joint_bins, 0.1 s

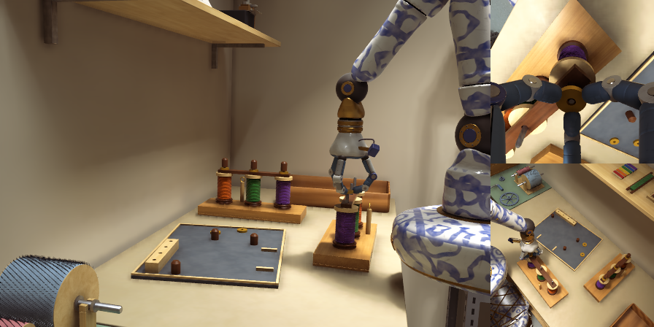R joints 40 7 25 138 -5 37 -23, 337 -83 950, -1 0 -100, 98 20 -1, 23, tips 0 -20 132, 17 10 131, -17 10 132. Torso joints 552. Base. Camera 258 1121 1189, 27 -95 -14, -96 -27 2

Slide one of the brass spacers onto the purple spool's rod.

127 130 128 129 126 125 130 16 128 128 128 128 128 128 128 128 128 128 128 128 128
